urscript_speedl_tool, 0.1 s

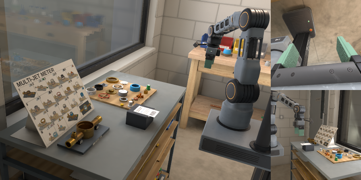R 471 415 1489, 0 100 0, 38 0 92, 94. Base. Camera 694, 4 38 92, 100 -10 0

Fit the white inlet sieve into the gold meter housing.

speedl(in_tool([0.008, -0.006, 0.002, 0.00, 0.00, 0.00]), a=5)
rq_move(0)
set_base([0.014, 0.000, -0.02])
